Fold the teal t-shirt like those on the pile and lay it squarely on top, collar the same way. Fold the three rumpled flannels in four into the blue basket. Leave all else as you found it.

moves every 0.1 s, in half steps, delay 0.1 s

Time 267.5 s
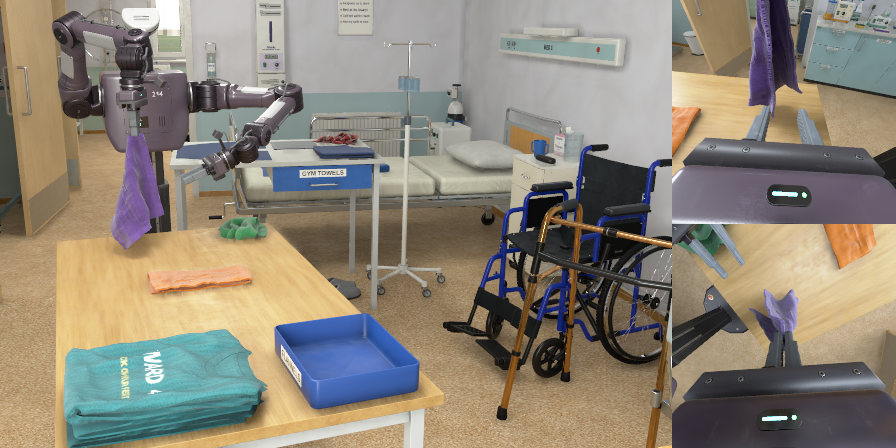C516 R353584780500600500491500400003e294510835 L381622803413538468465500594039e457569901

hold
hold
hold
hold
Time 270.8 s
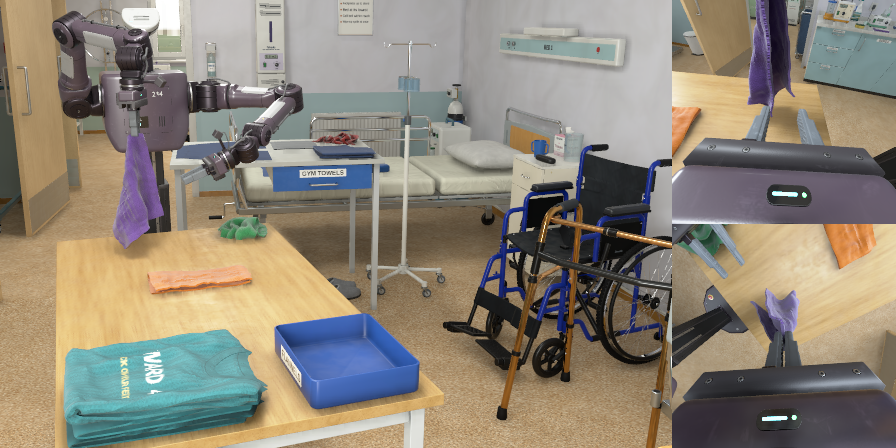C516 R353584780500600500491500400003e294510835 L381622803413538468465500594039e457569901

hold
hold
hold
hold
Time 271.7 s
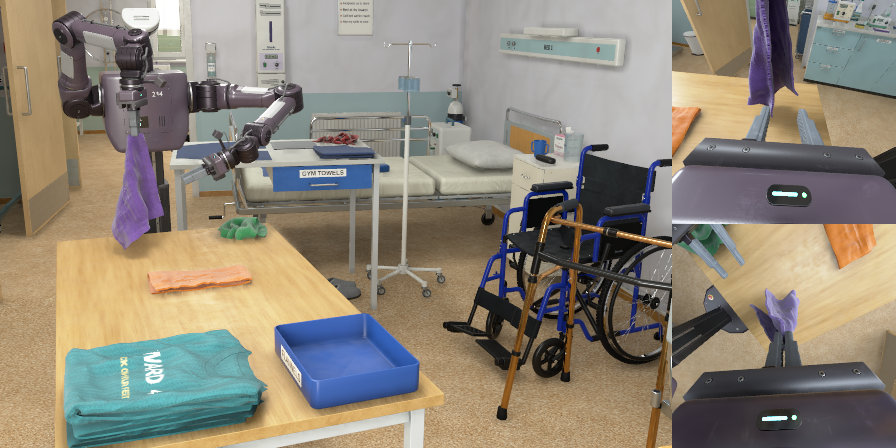C516 R353584780500600500491500400003e294510835 L381622803413538468465500594039e457569901

hold
hold
hold
hold
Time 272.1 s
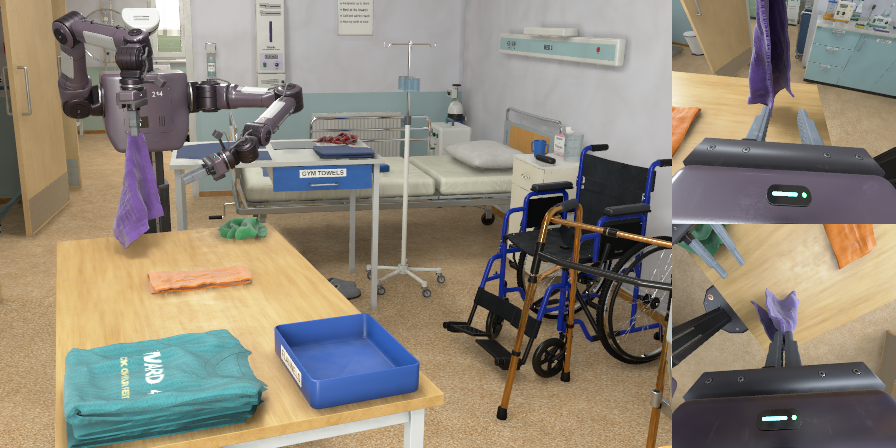C516 R353584780500600500491500400003e294510835 L381622803413538468465500594039e457569901

hold
hold
hold
hold
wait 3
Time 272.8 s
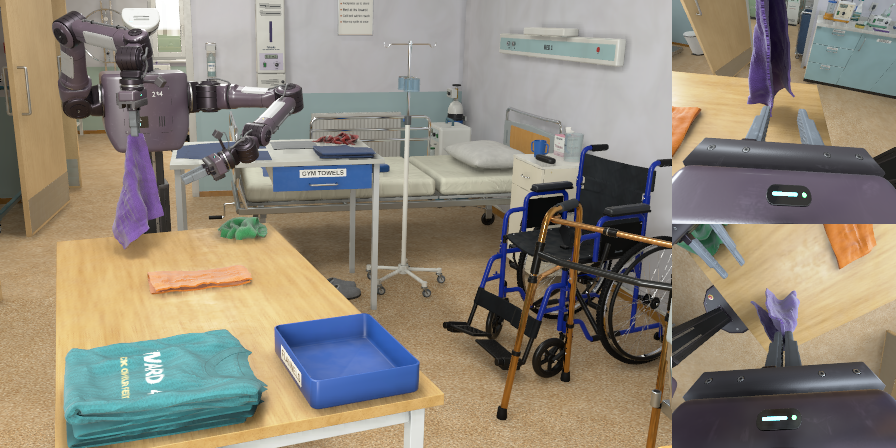C516 R353584780500600500491500400003e294510835 L381622803413538468465500594039e457569901

hold
hold
hold
hold
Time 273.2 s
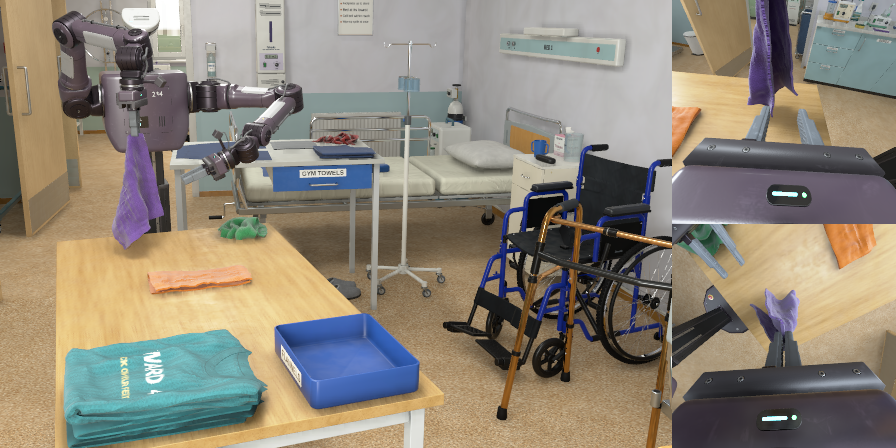C516 R353584780500600500491500400003e294510835 L381622803413538468465500594039e457569901

hold
hold
hold
hold
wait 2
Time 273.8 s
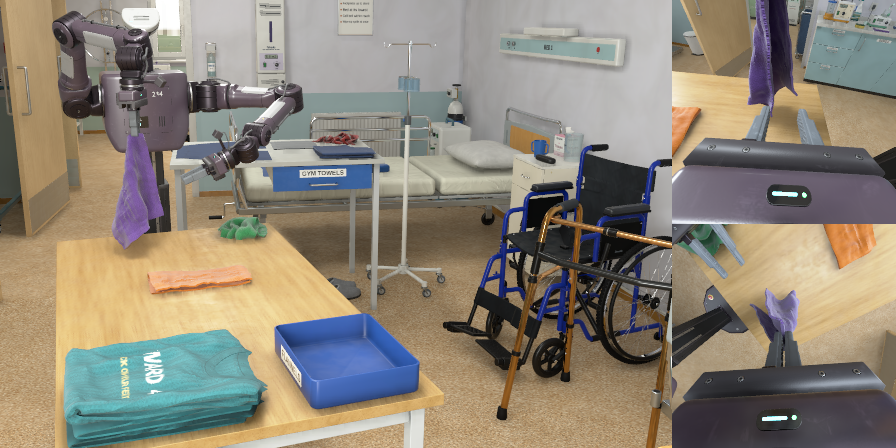C516 R353584780500600500491500400003e294510835 L381622803413538468465500594039e457569901

hold
hold
hold
hold
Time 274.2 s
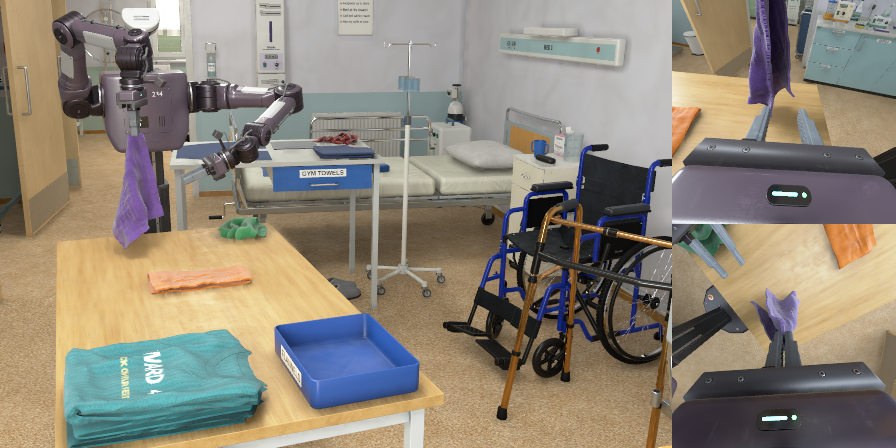C516 R353584780500600500491500400003e294510835 L381622803413538468465500594039e457569901

hold
hold
hold
hold
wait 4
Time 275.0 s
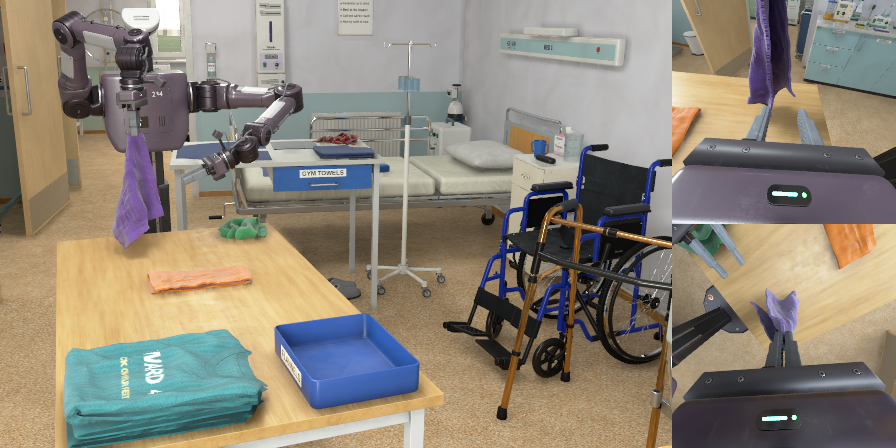C516 R353584780500600500491500400003e294510835 L381622803413538468465500594039e457569901

hold
hold
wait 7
L496498502
L488498503502498501500
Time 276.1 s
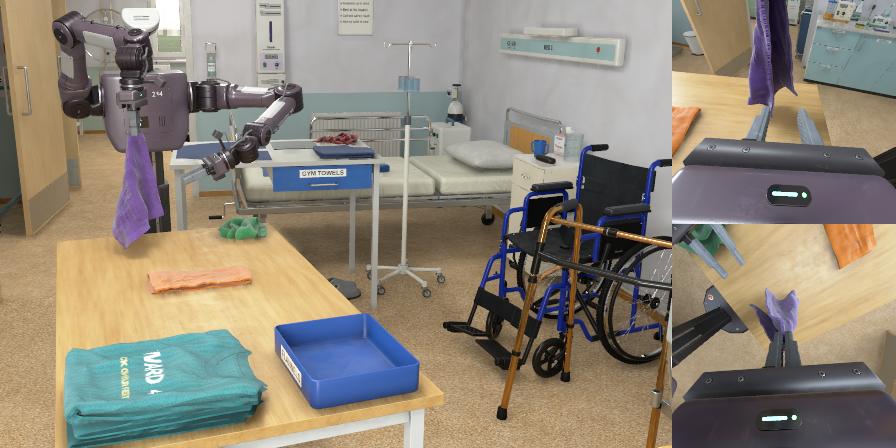C516 R353584780500600500491500400003e294510835 L381622803413538468465500594039e457569901

L476500504506494502500
L464502507510490503500
L453502509513488503500e497500490
L449502506516486502500
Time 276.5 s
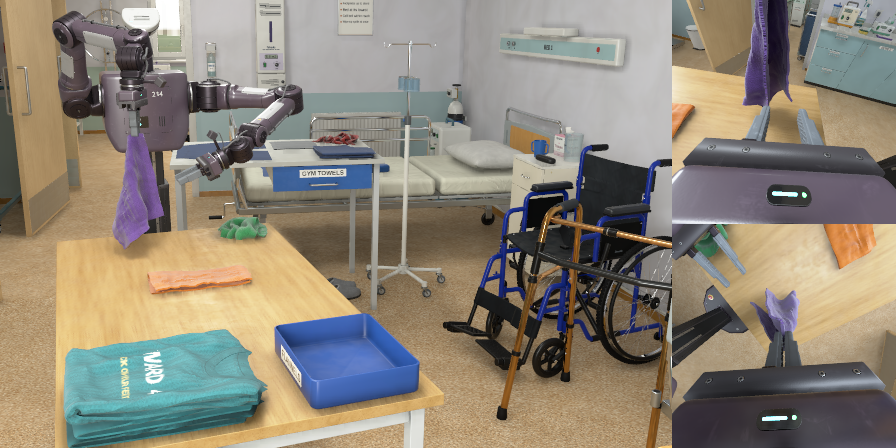C516 R353584780500600500491500400003e294510835 L375622804414538465460494592039e457570901

L450504502516486502500
L451510497513488503500
L452510490510490503500
L453514486506494502500
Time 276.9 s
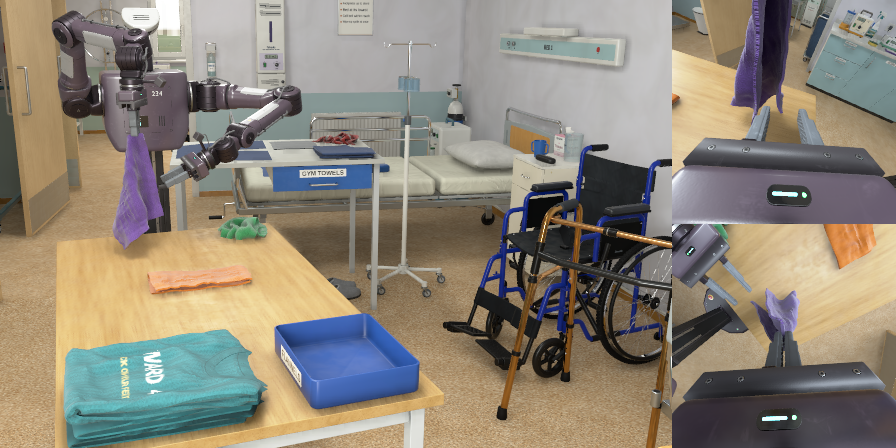C516 R353584780500600500491500400003e294510835 L364624804417540462452483586039e456570897

L457516484
L467514487
L476512489
L487508495
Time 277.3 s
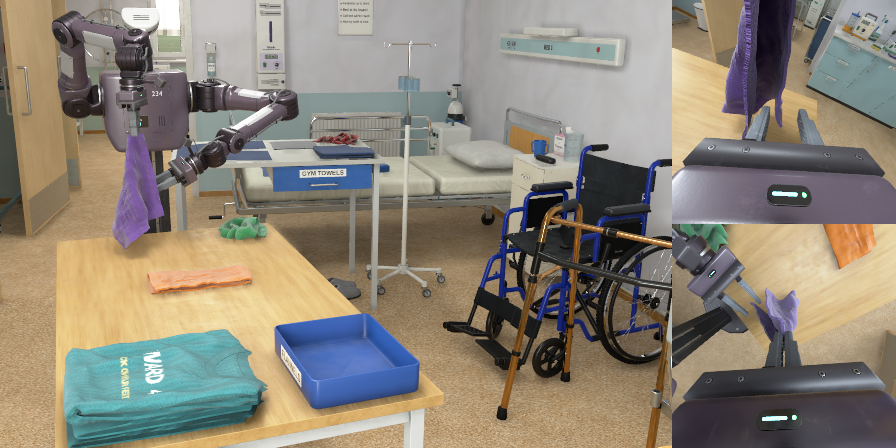C516 R353584780500600500491500400003e294510835 L356627800417540461451481585039e453573890

L493502499
L497500500
hold
hold
hold
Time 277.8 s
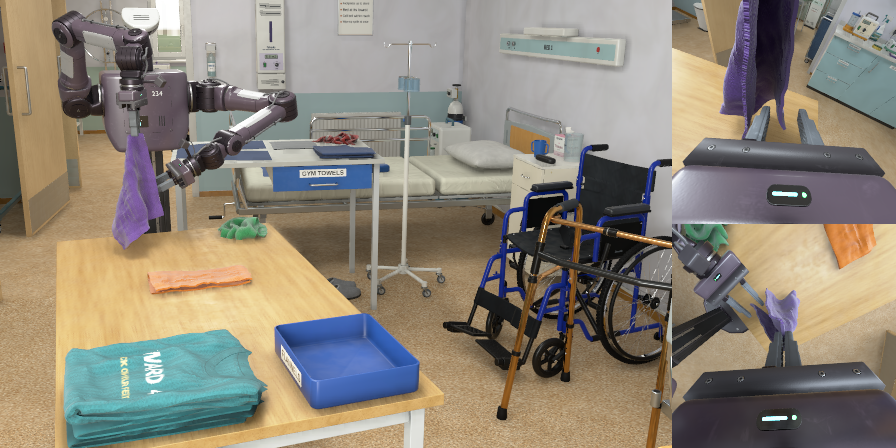C516 R353584780500600500491500400003e294510835 L355628800417540461451481585039e452574888

hold
hold
hold
hold
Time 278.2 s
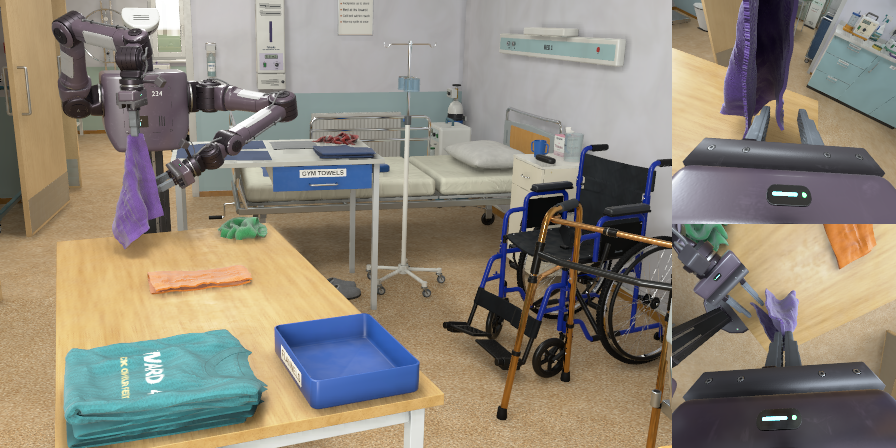C516 R353584780500600500491500400003e294510835 L355628800417540461451481585039e452574888

L499498502501500498461
hold
L496498502
hold
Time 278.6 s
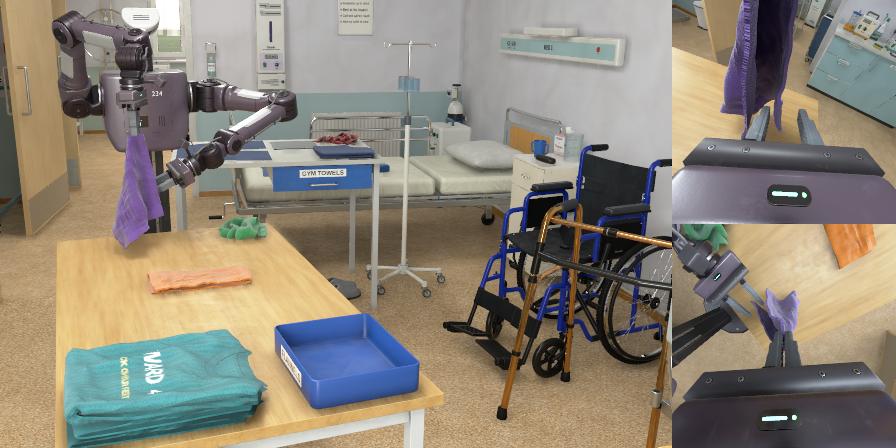C516 R353584780500600500491500400003e294510835 L355628800417541461451481585038e452574888

hold
hold
hold
hold
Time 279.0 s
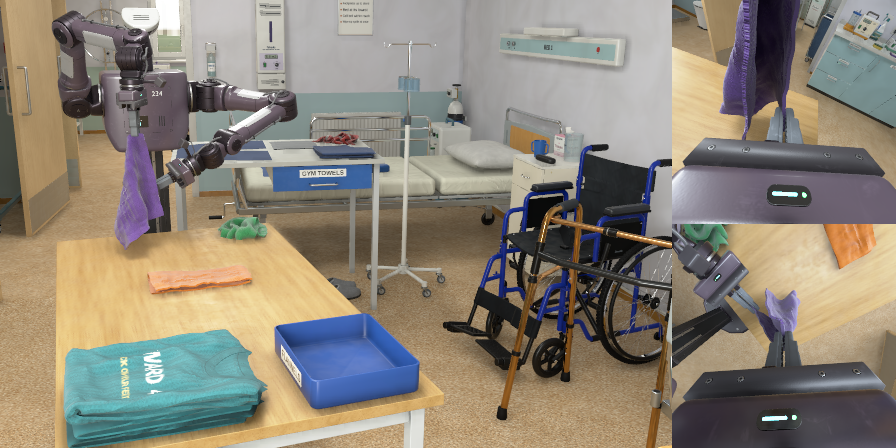C516 R353584780500600500491500400003e294510835 L355628800417541461451481585003e452574888

hold
hold
hold
hold
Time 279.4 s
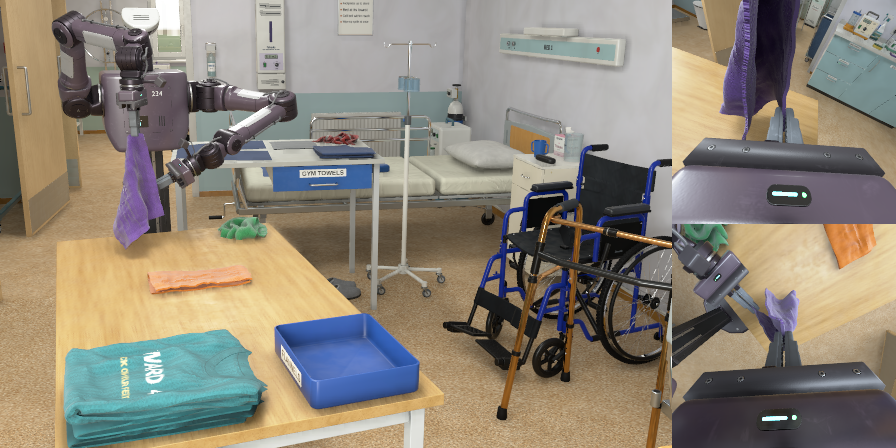C516 R353584780500600500491500400003e294510835 L355628800417541461451481585003e452574888

hold
hold
hold
hold
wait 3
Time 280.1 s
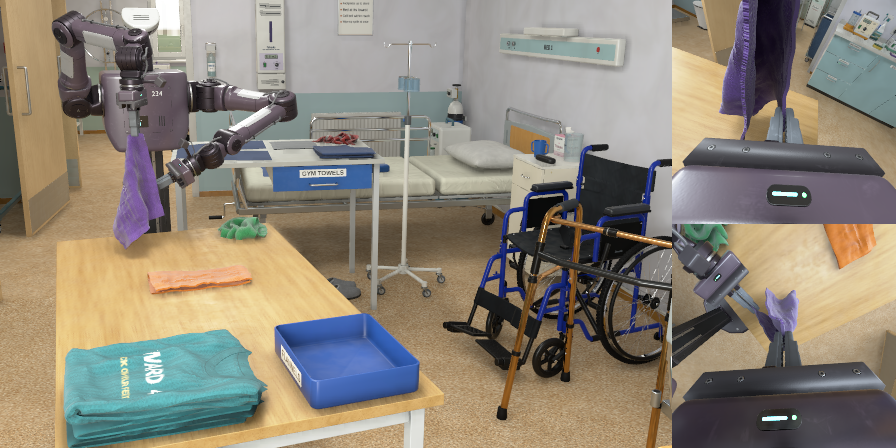C516 R353584780500600500491500400003e294510835 L355628800417541461451481585003e452574888

hold
hold
hold
R496500502500506500500 L505498504500500497500
R496502502500516500500 L512498504501500493500
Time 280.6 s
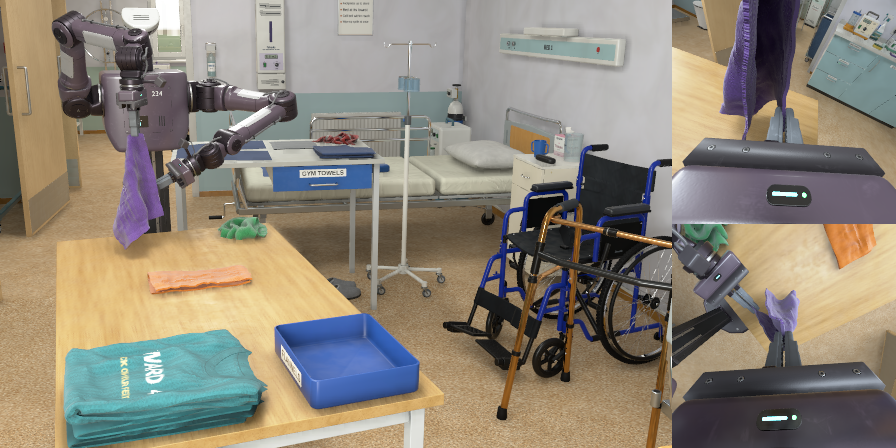C516 R353584780500600500491500400003e294510835 L355628800418541461451481585003e452574888

R497502500498526499500 L519496505501502488500
R497502500498532499500 L523496506504502485500
R496502499498536499500 L525494507502502484500
R496502499498538499500 L525494507502504484500
